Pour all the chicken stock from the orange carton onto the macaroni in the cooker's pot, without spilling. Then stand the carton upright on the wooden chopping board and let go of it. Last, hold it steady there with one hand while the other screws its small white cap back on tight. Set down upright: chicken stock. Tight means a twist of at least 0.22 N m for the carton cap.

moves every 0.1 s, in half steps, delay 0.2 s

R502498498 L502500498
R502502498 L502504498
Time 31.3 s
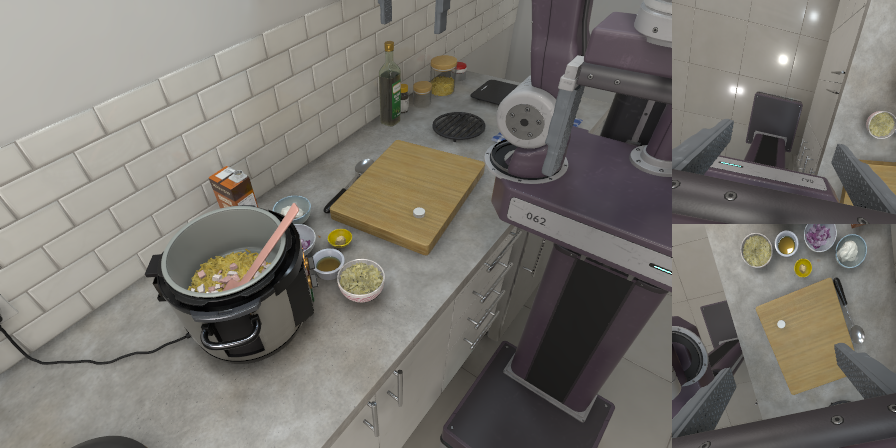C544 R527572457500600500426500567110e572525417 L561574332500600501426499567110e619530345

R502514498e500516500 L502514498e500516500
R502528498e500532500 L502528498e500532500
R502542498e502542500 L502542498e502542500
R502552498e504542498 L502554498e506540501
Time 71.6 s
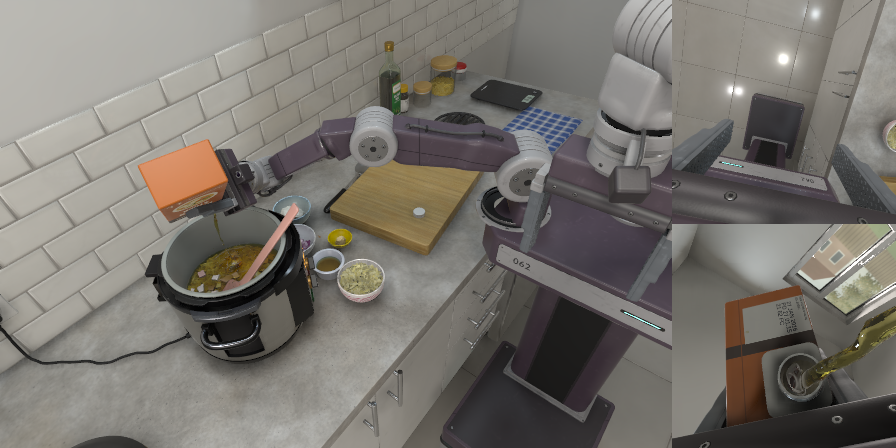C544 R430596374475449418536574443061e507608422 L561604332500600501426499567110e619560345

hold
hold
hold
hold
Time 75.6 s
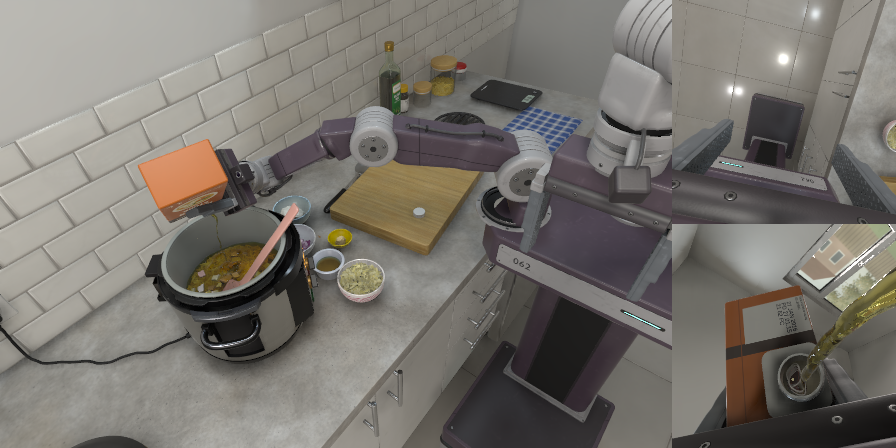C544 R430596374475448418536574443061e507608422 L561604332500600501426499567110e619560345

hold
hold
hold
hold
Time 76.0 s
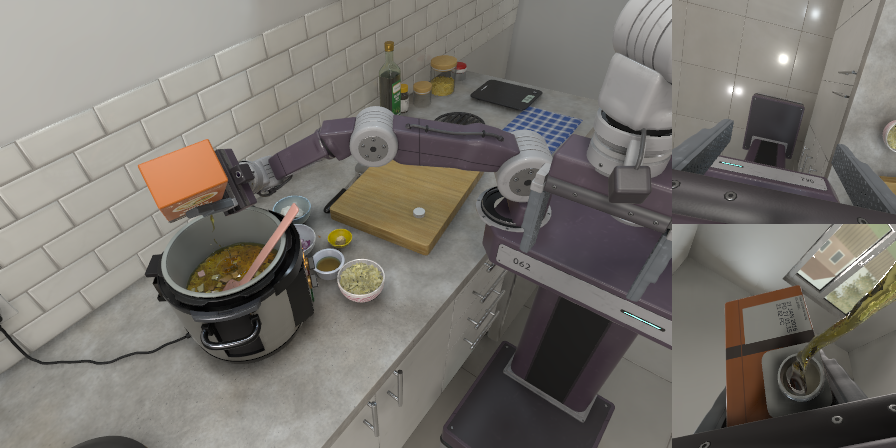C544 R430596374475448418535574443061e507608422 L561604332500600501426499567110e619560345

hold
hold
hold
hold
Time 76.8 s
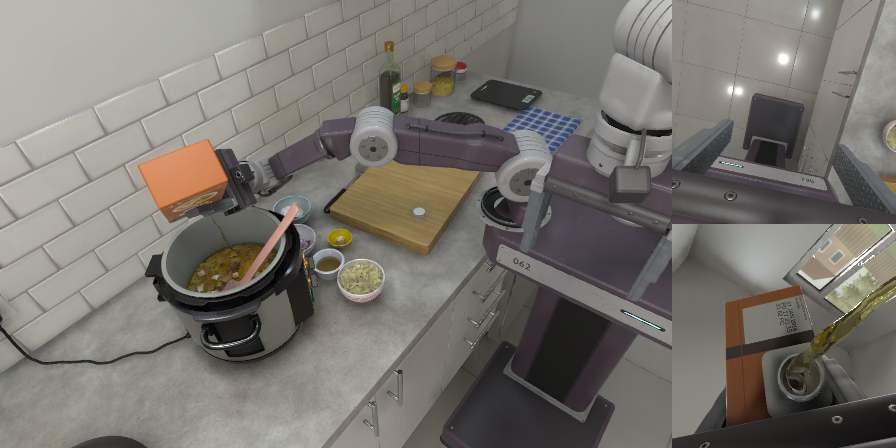C544 R430596374475448418535574443061e507608422 L561604332500600501426499567110e619560345

hold
hold
hold
hold
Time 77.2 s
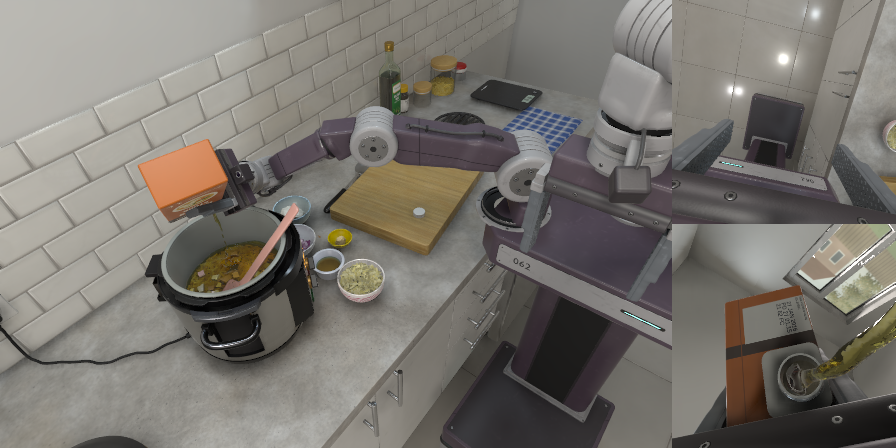C544 R430596374475448418535574443061e507608422 L561604332500600501426499567110e619560345

hold
hold
hold
hold
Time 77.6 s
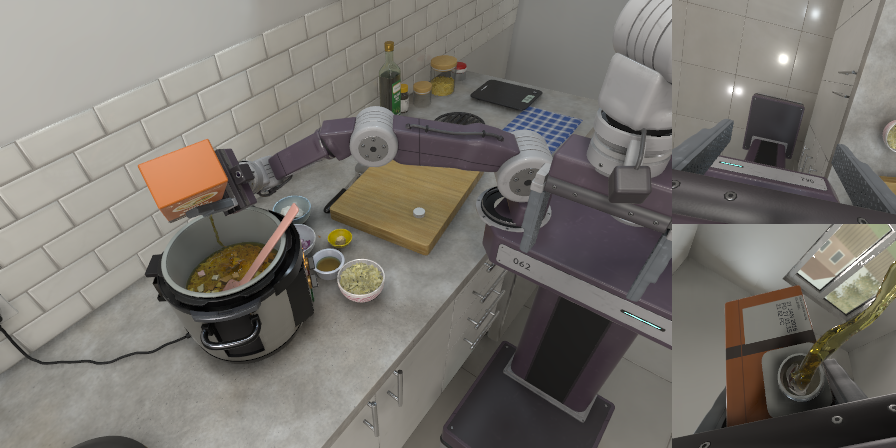C544 R430596374475448418535574443061e507608422 L561604332500600501426499567110e619560345

hold
hold
hold
hold
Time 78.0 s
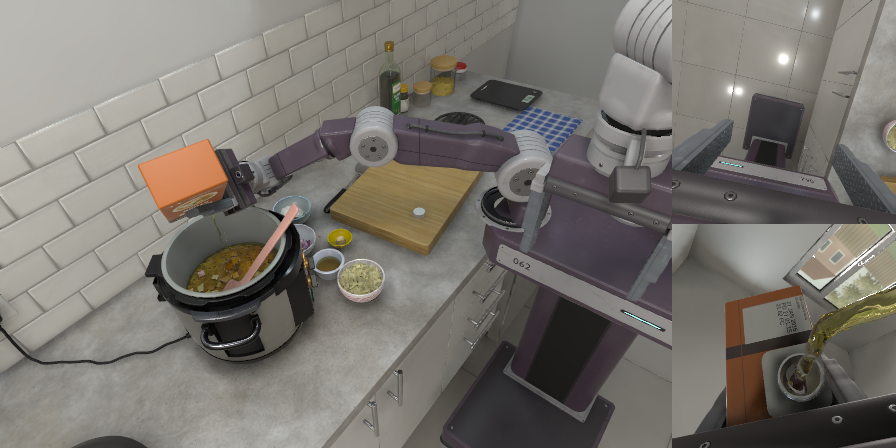C544 R430596374475448418535574443061e507608422 L561604332500600501426499567110e619560345

hold
hold
hold
hold
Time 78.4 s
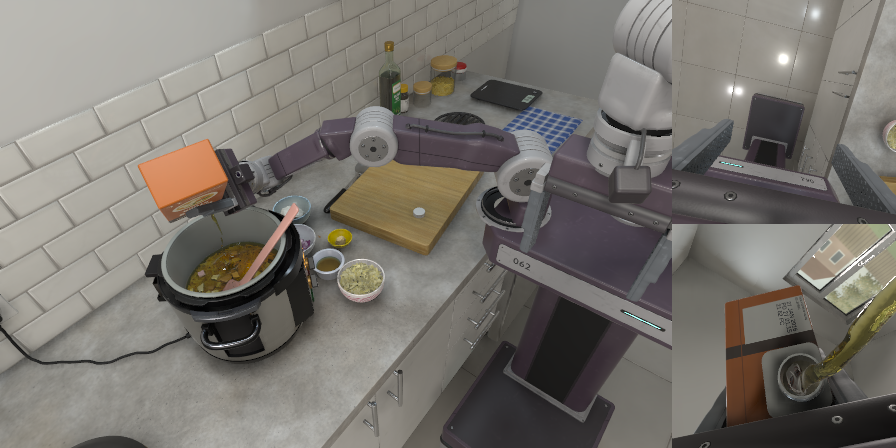C544 R430595374475448418535574443061e507608422 L561604332500600501426499567110e619560345

hold
hold
hold
hold
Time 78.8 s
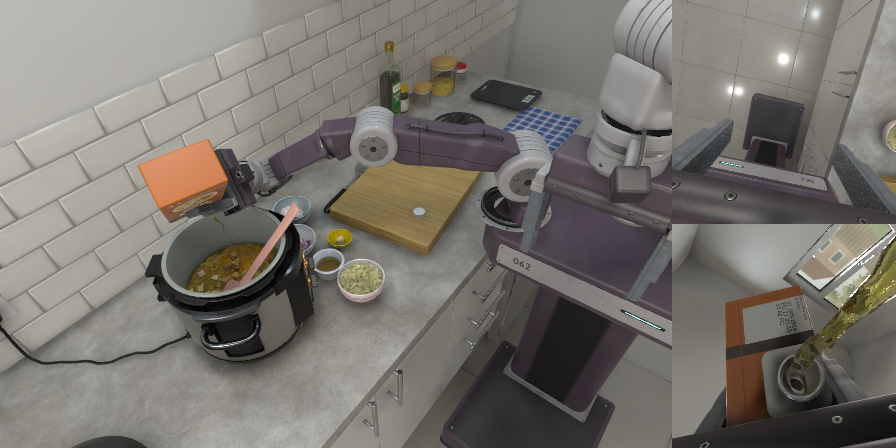C544 R430595374475448418535574443061e507608422 L561604332500600501426499567110e619560345

hold
hold
hold
hold
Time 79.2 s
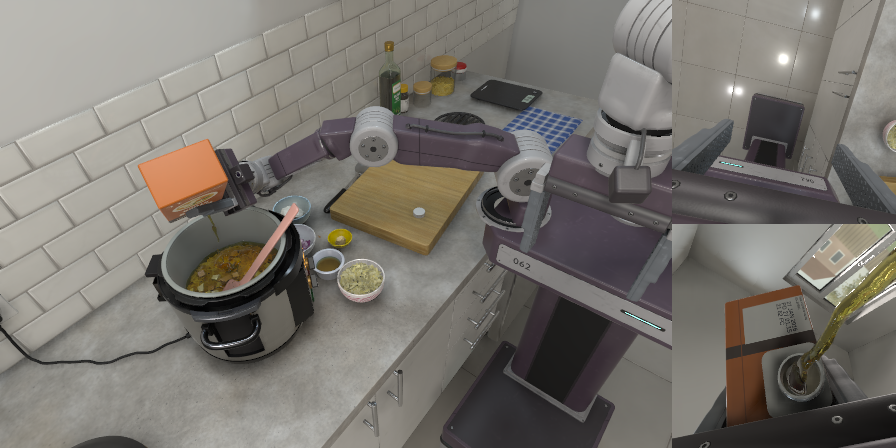C544 R430595374475448418535574443061e507608422 L561604332500600501426499567110e619560345

hold
hold
hold
hold
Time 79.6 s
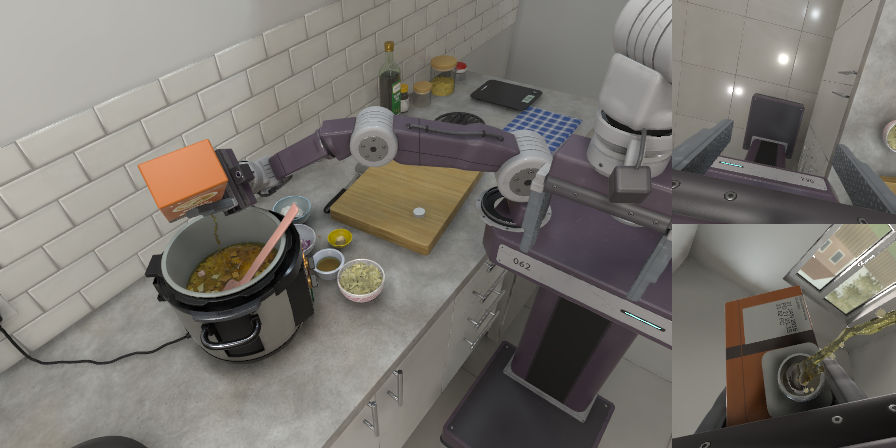C544 R430595374475448418535574443061e507608422 L561604332500600501426499567110e619560345

hold
hold
hold
hold
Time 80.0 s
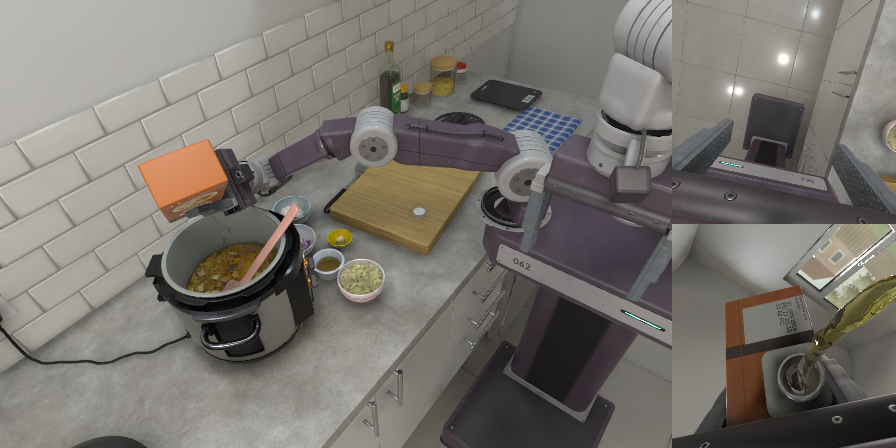C544 R430595374475448418535574443061e507608422 L561604332500600501426499567110e619560345

hold
hold
hold
hold
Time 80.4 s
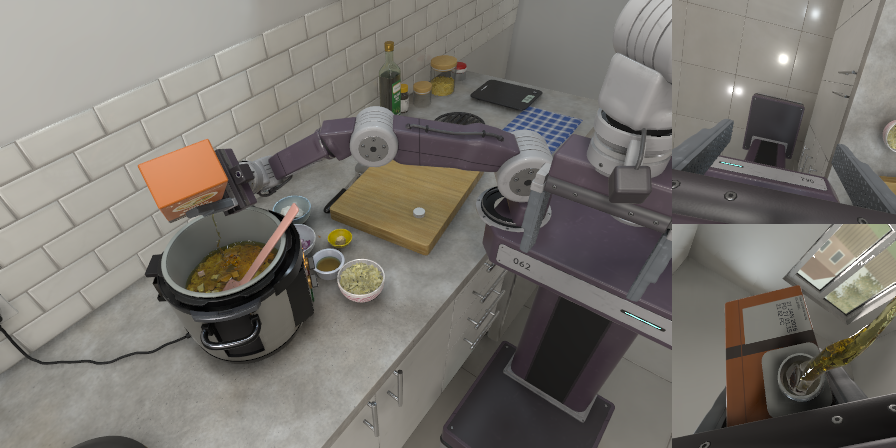C544 R430595374475448418535574443061e507608422 L561604332500600501426499567110e619560345

hold
hold
hold
hold
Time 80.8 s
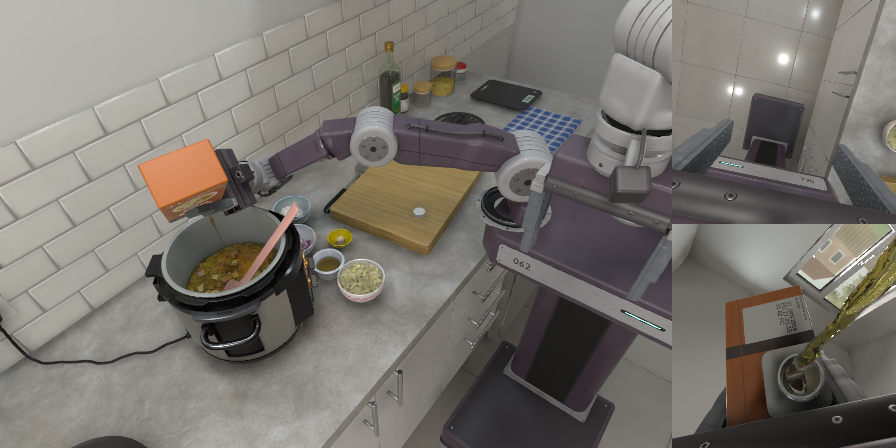C544 R430595374475448418535574443061e507609422 L561604332500600501426499567110e619560345

hold
hold
hold
hold
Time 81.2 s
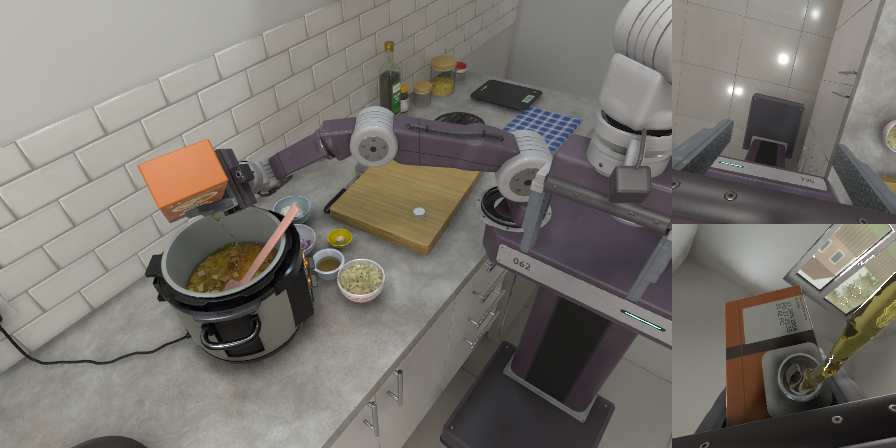C544 R430595374475448418535574443061e507609422 L561604332500600501426499567110e619560345

hold
hold
hold
hold
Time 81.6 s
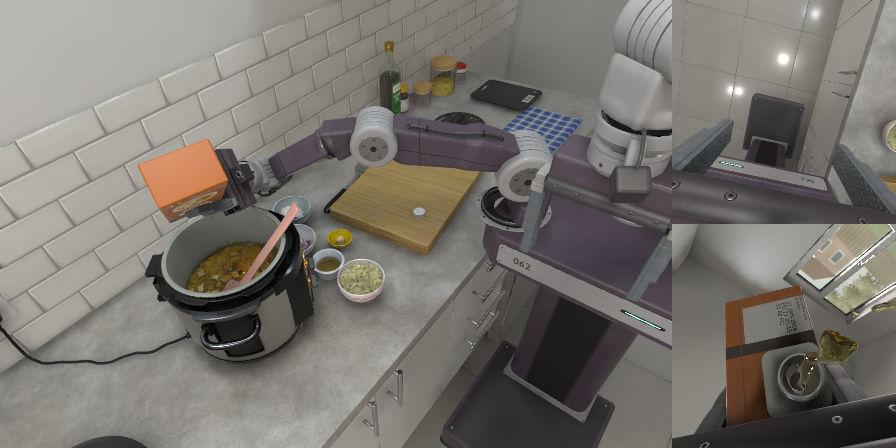C544 R430595374475448418535574443061e507609422 L561604332500600501426499567110e619560345

hold
hold
hold
hold
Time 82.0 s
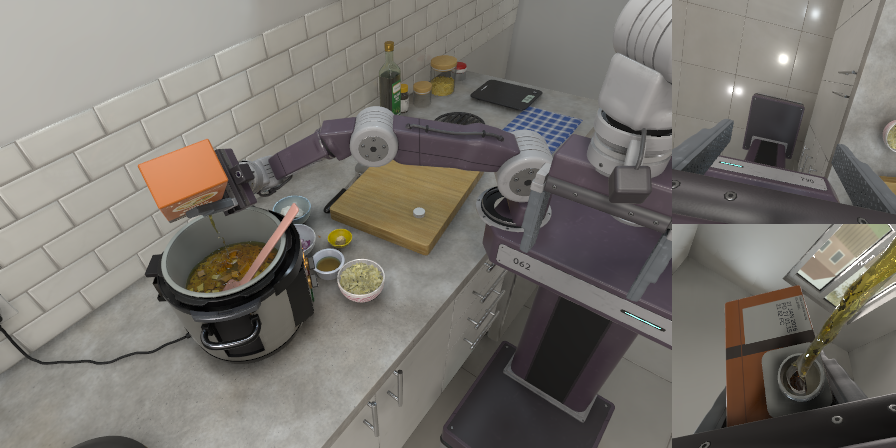C544 R430595374475448418535574443061e507609422 L561604332500600501426499567110e619560345

hold
hold
hold
hold
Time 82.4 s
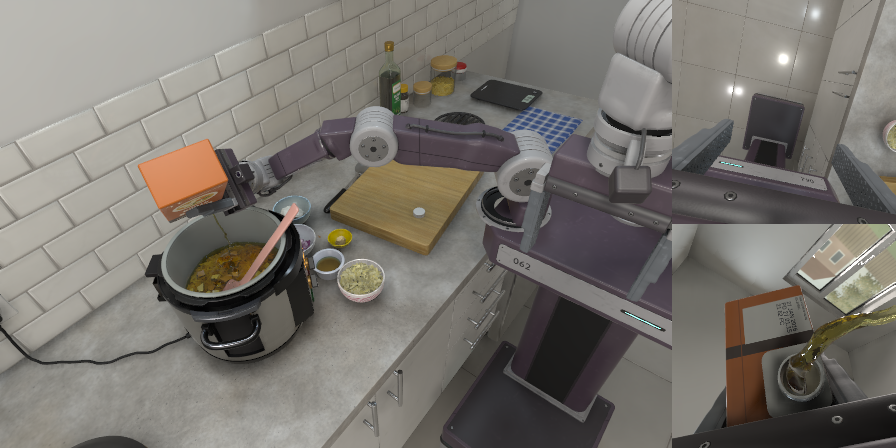C544 R430595374475448418535574443061e507609422 L561604332500600501426499567110e619560345

hold
hold
hold
hold
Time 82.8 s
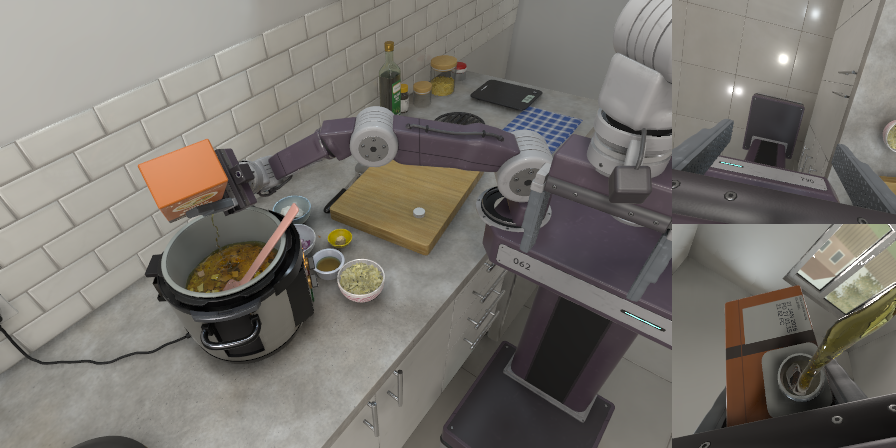C544 R430595374475448418535574443061e507609422 L561604332500600501426499567110e619560345

hold
hold
hold
hold
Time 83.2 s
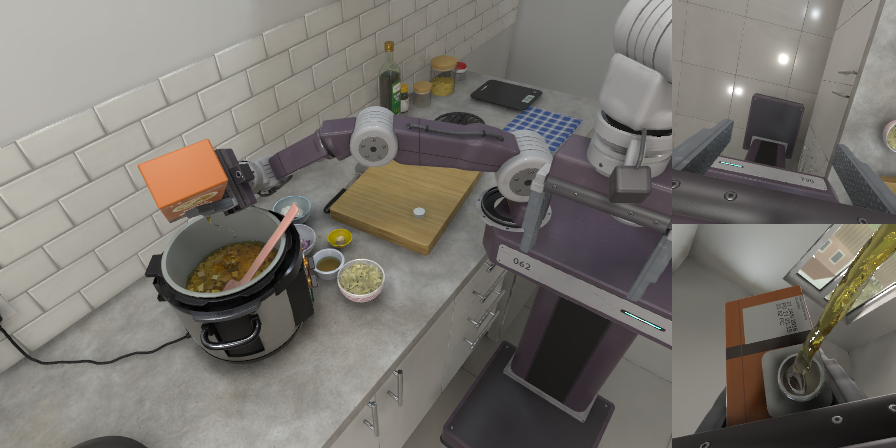C544 R430595374475448418535574443061e507609422 L561604332500600501426499567110e619560345

hold
hold
hold
hold
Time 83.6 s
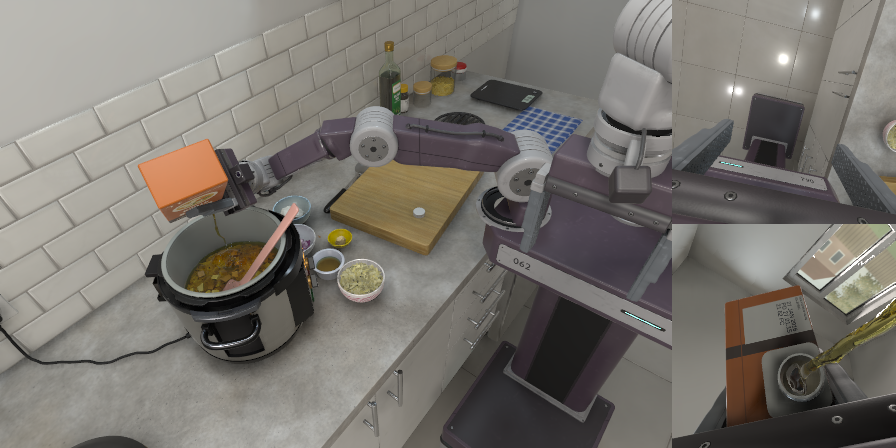C544 R430595374475448418535574443061e507609422 L561604332500600501426499567110e619560345

hold
hold
hold
hold
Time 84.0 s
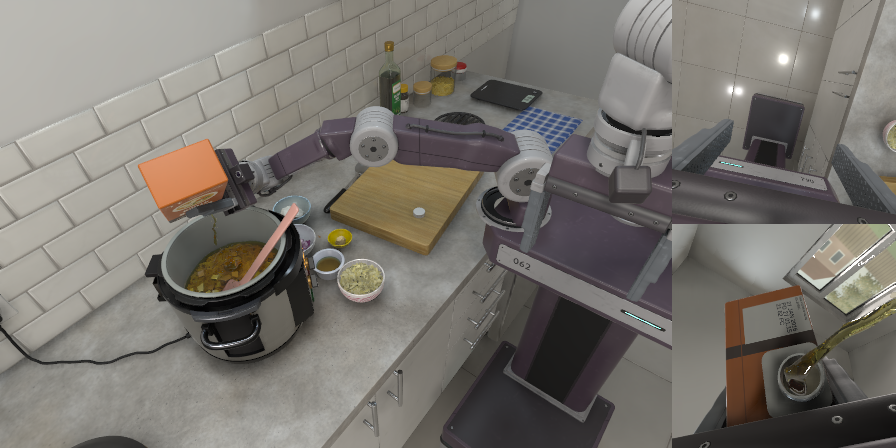C544 R430595374475448418535574443061e507609422 L561604332500600501426499567110e619560345

hold
hold
hold
hold
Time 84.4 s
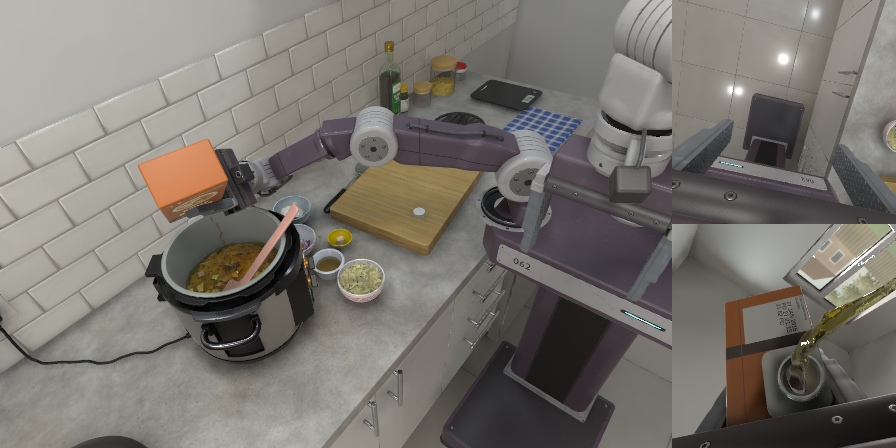C544 R430595374475448418535574443061e507609422 L561604332500600501426499567110e619560345

hold
hold
hold
hold
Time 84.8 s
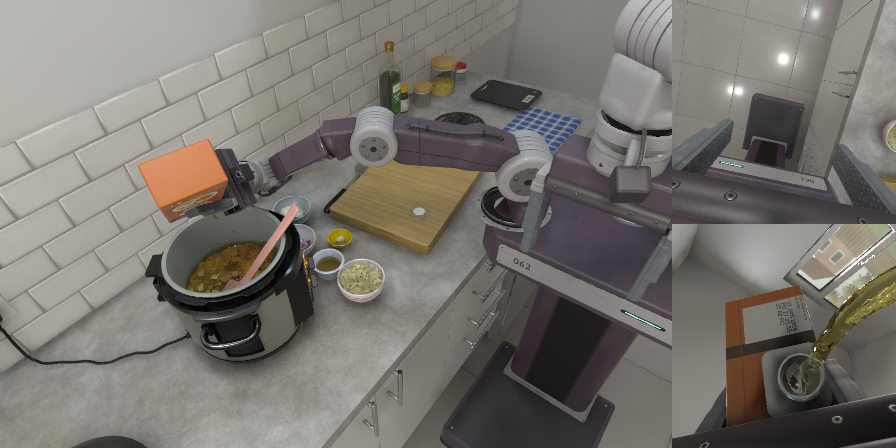C544 R430595374475448418535574443061e507609422 L561604332500600501426499567110e619560345

hold
hold
hold
hold
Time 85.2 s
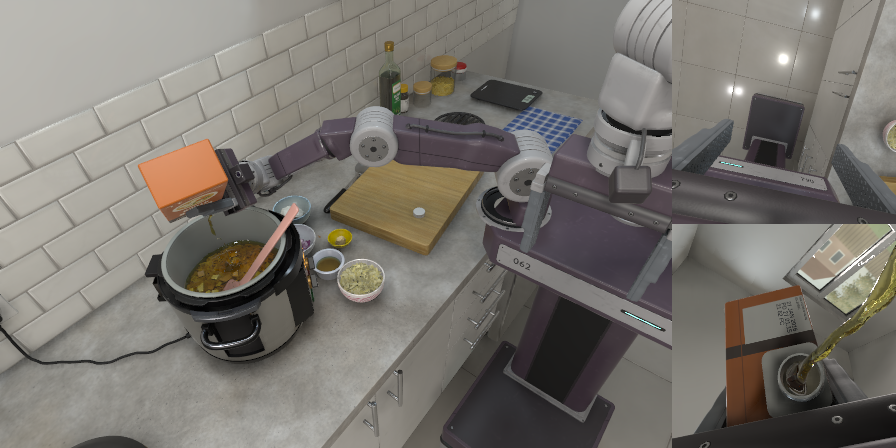C544 R430595374475448418535574443061e507609422 L561604332500600501426499567110e619560345

hold
hold
hold
hold
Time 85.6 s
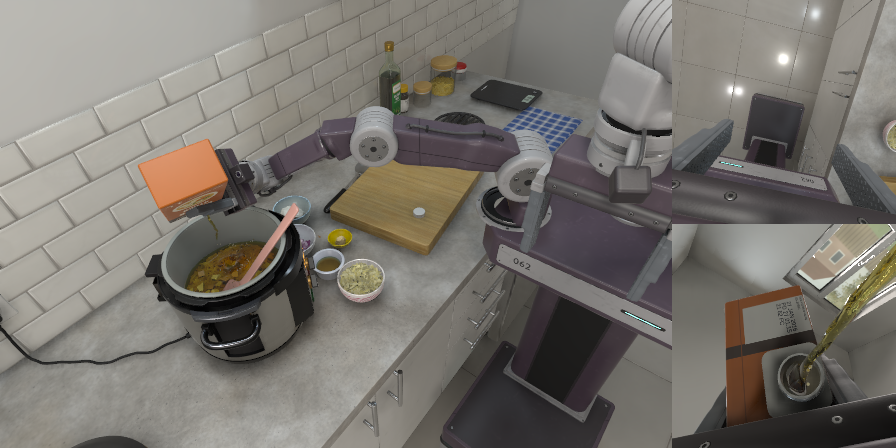C544 R430595374475448418535574443061e507609422 L561604332500600501426499567110e619560345

hold
hold
hold
hold
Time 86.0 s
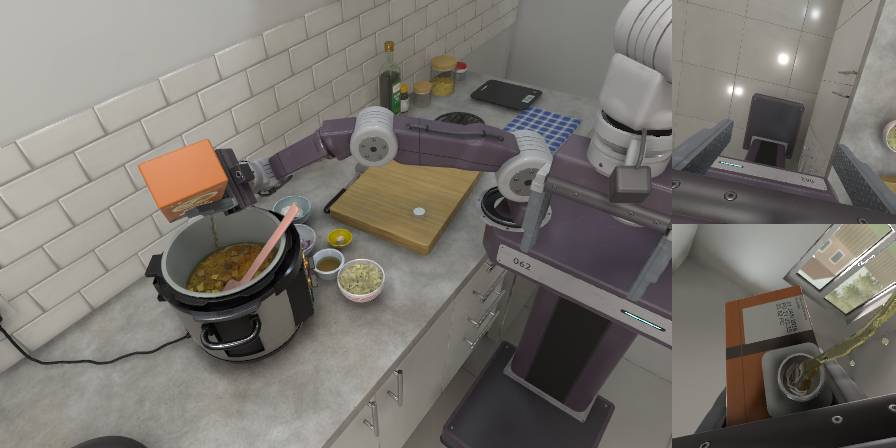C544 R430595374475448418535574443061e507609422 L561604332500600501426499567110e619560345

hold
hold
hold
hold
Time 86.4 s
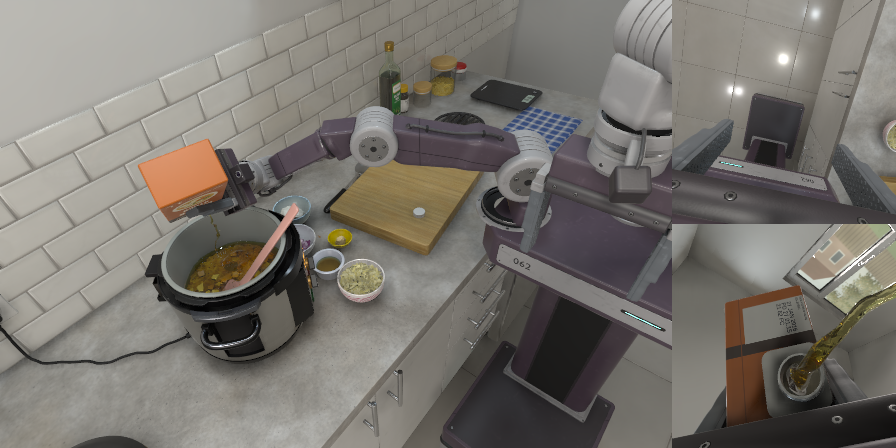C544 R430595374475448418535574443061e507609422 L561604332500600501426499567110e619560345

hold
hold
hold
hold
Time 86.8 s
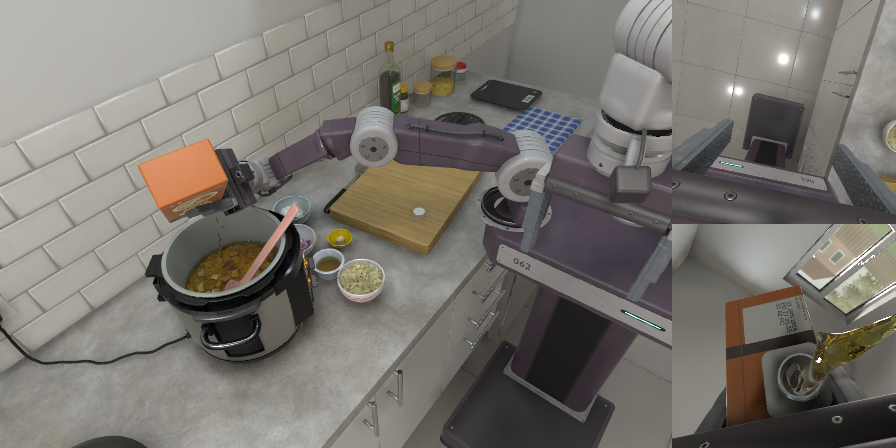C544 R430595374475448418535574443061e507609422 L561604332500600501426499567110e619560345

hold
hold
hold
hold
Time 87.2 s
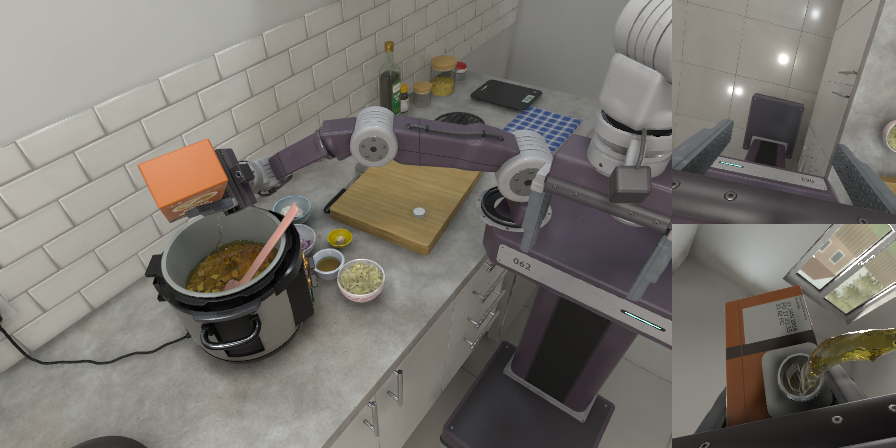C544 R430595374475448418535574443061e507609422 L561604332500600501426499567110e619560345

hold
hold
hold
hold
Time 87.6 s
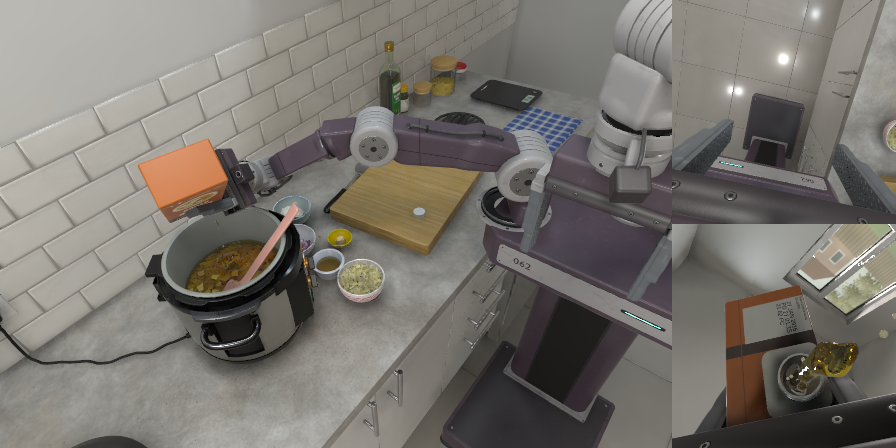C544 R430595374475448418535574443061e507609422 L561604332500600501426499567110e619560345

hold
hold
hold
hold
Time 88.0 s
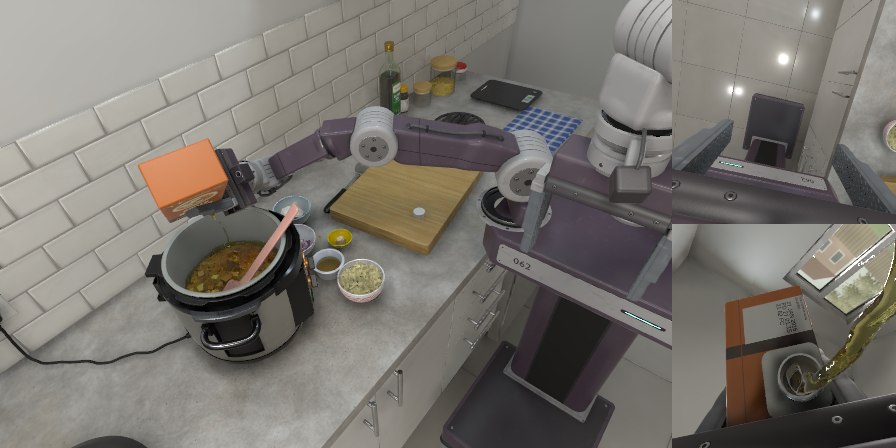C544 R430595374475448418535574443061e507609422 L561604332500600501426499567110e619560345

hold
hold
hold
hold
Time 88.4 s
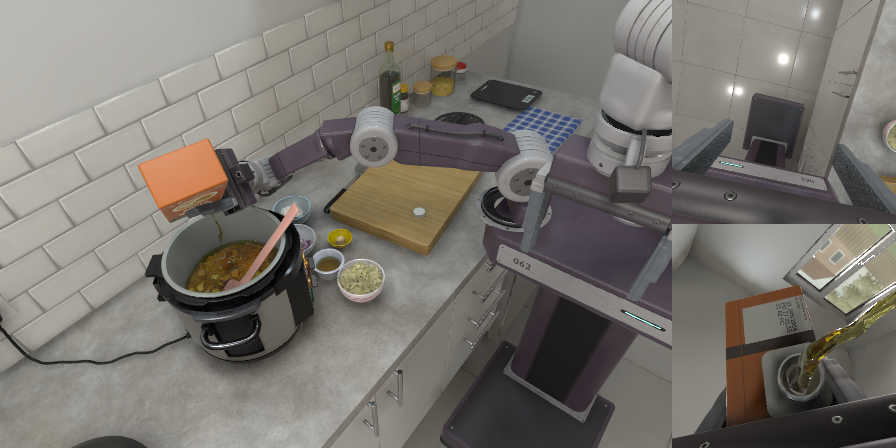C544 R430595374475448418535574443061e507609422 L561604332500600501426499567110e619560345

hold
hold
hold
hold
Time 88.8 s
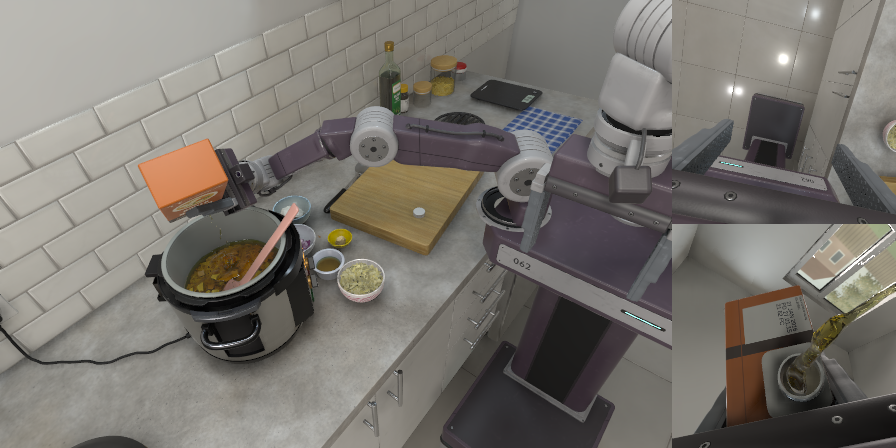C544 R430595374475448418535574443061e507609422 L561604332500600501426499567110e619560345

hold
hold
hold
hold
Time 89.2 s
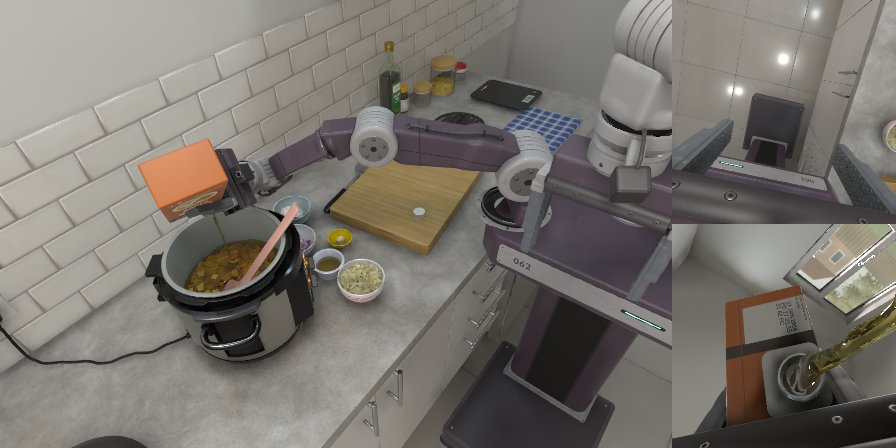C544 R430595374475448418535574443061e507609422 L561604332500600501426499567110e619560345

hold
hold
hold
hold
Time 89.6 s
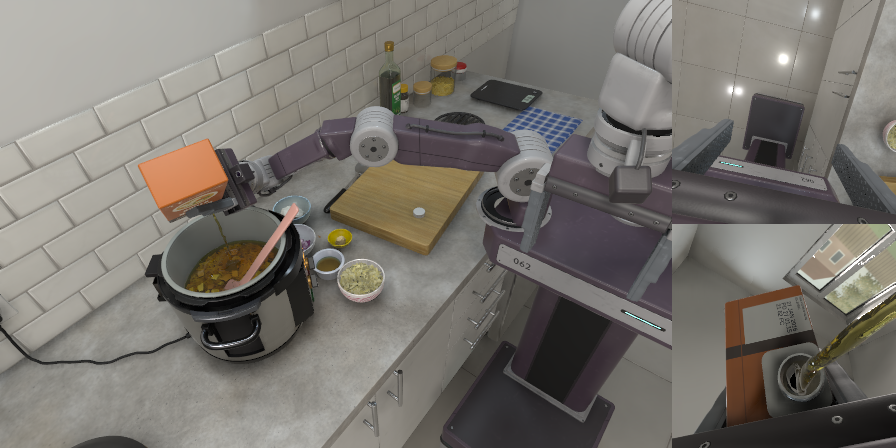C544 R430595374475448418535574443061e507609422 L561604332500600501426499567110e619560345

hold
hold
hold
hold
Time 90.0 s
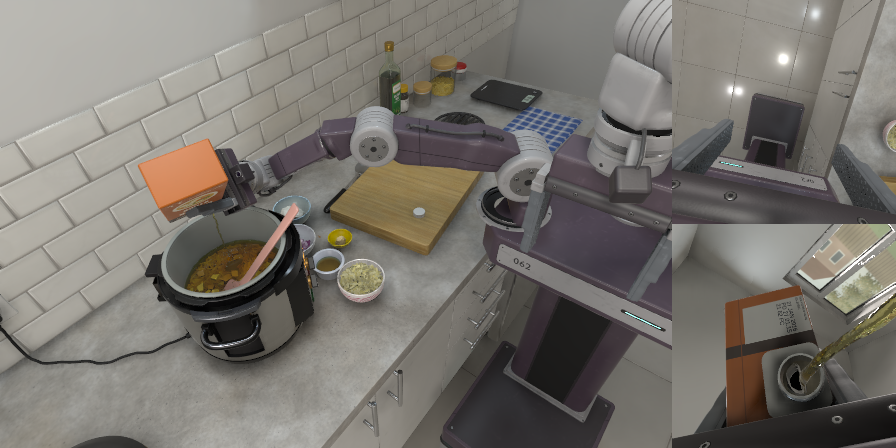C544 R430595374475448418535574443061e507609422 L561604332500600501426499567110e619560345

hold
hold
hold
hold
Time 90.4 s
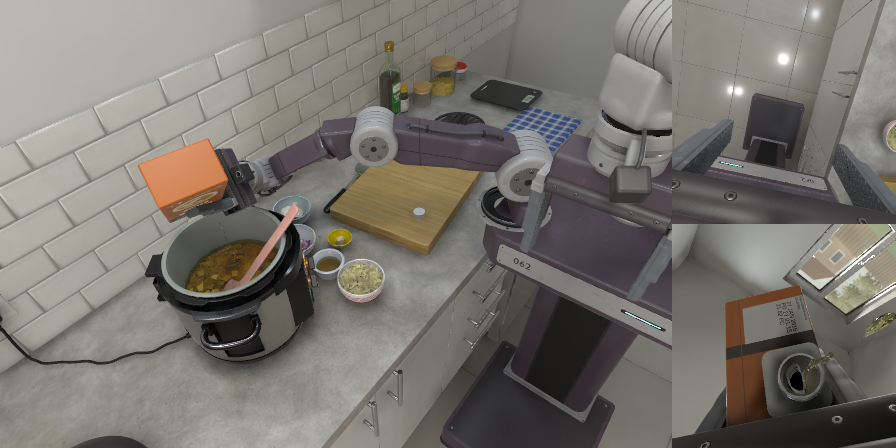C544 R430595374475448418535574443061e507609422 L561604332500600501426499567110e619560345

hold
hold
hold
hold
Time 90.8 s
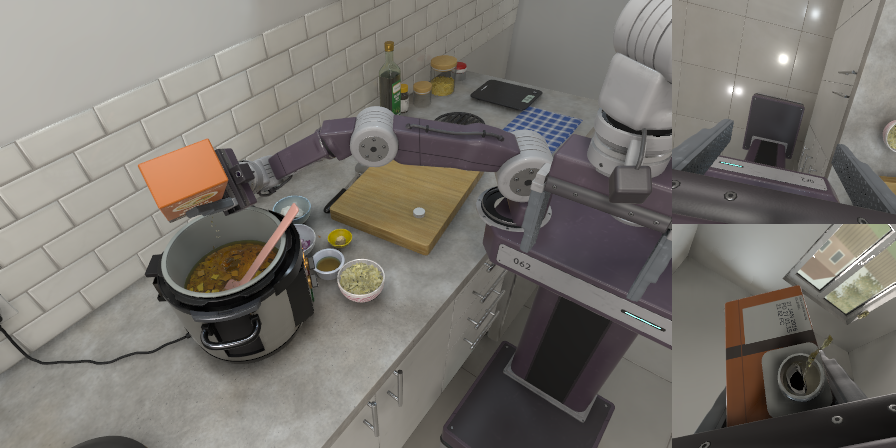C544 R430595374475448418535574443061e507609422 L561604332500600501426499567110e619560345

hold
hold
hold
hold
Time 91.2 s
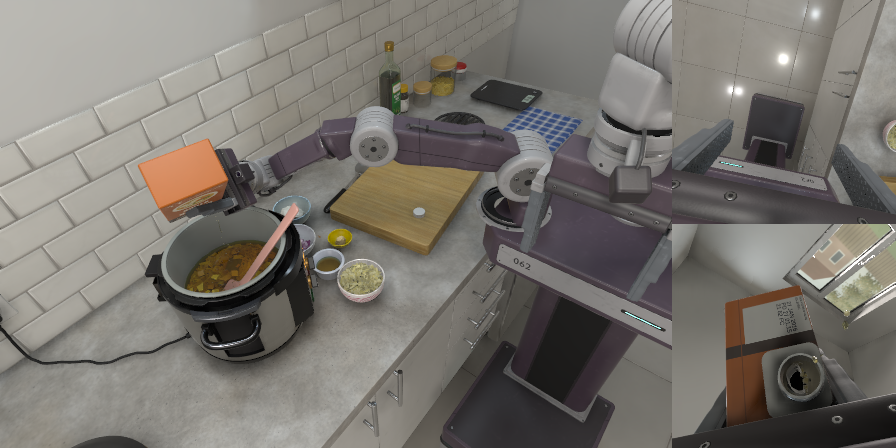C544 R430595374475448418535574443061e507609422 L561604332500600501426499567110e619560345

hold
hold
hold
hold
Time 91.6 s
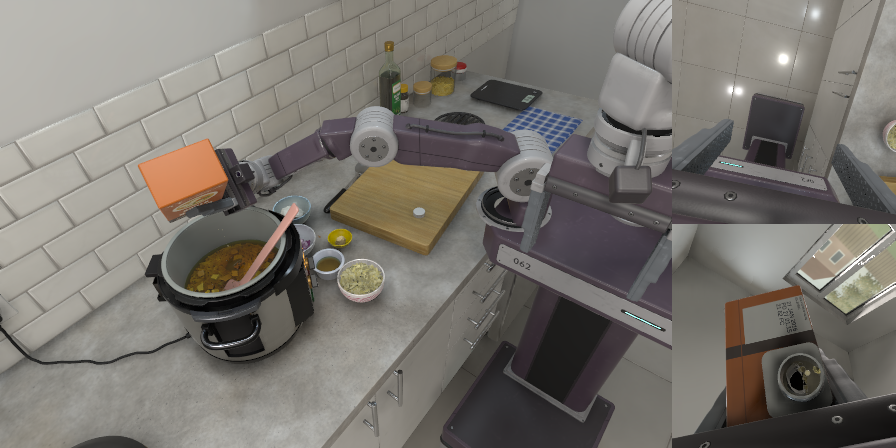C544 R430595374475448418535574443061e507609422 L561604332500600501426499567110e619560345

hold
hold
hold
hold
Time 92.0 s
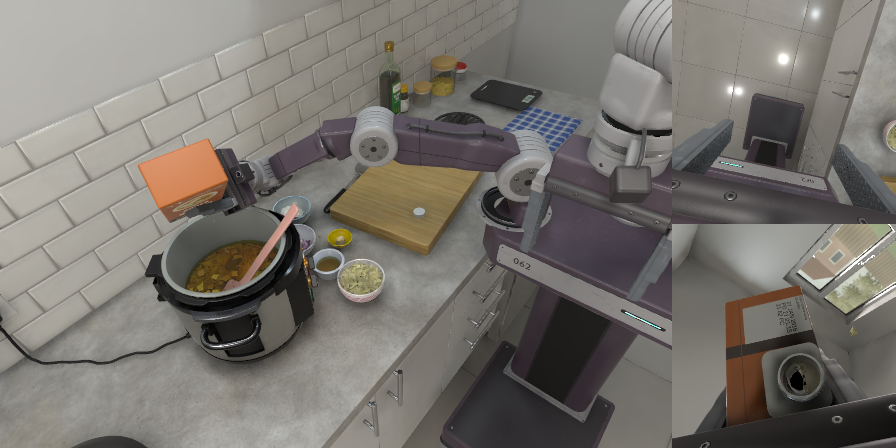C544 R430595374475448418535574443061e507609422 L561604332500600501426499567110e619560345

hold
hold
hold
hold
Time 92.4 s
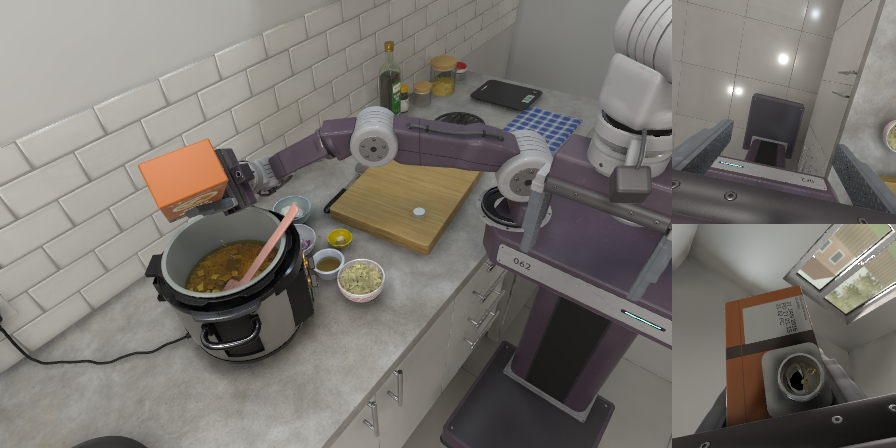C544 R430595374475448418535574443061e507609422 L561604332500600501426499567110e619560345

hold
hold
hold
hold
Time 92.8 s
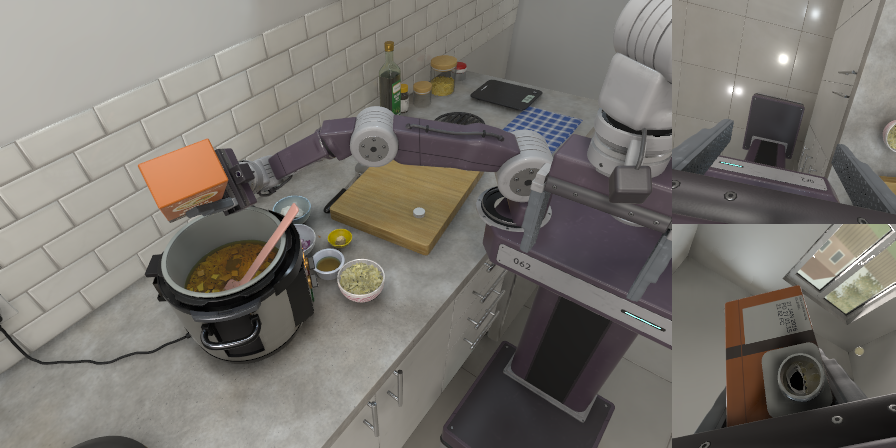C544 R430595374475448418535574443061e507609422 L561604332500600501426499567110e619560345

hold
hold
hold
hold
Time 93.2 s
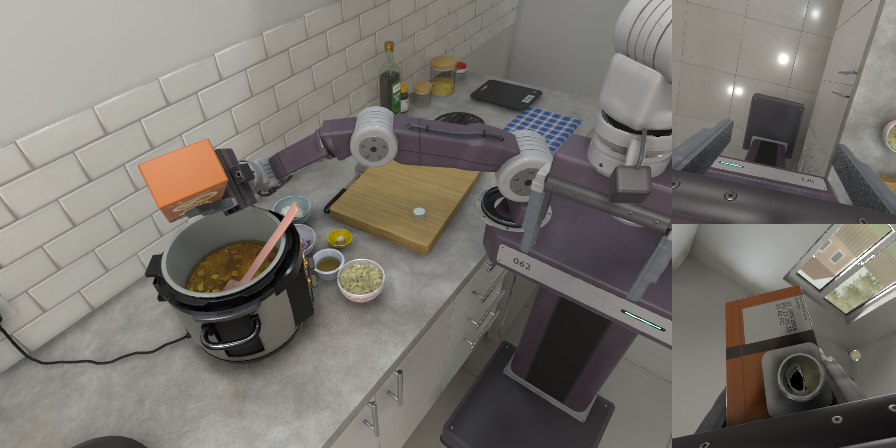C544 R430595374475448418535574443061e507609422 L561604332500600501426499567110e619560345

hold
hold
hold
hold
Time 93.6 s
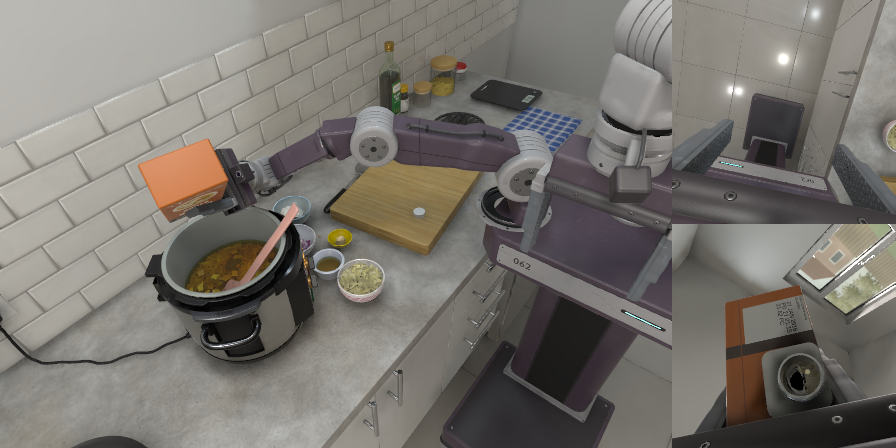C544 R430595374475448418535574443061e507609422 L561604332500600501426499567110e619560345

hold
hold
hold
hold
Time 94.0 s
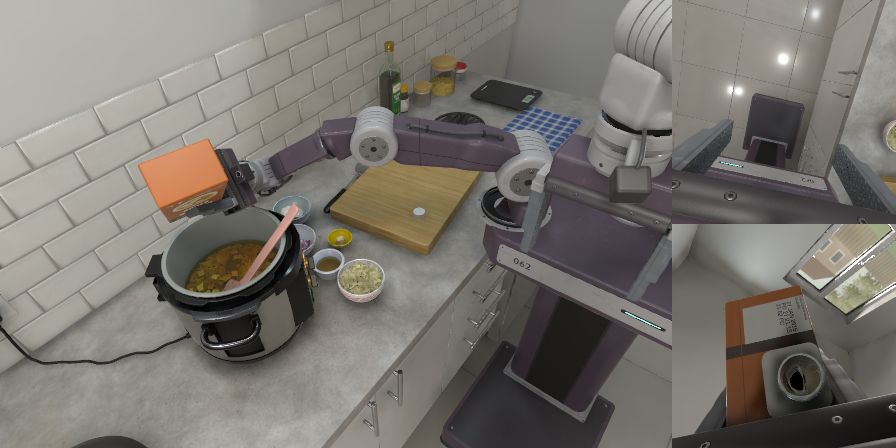C544 R430595374475448418535574443061e507609422 L561604332500600501426499567110e619560345

hold
hold
hold
hold
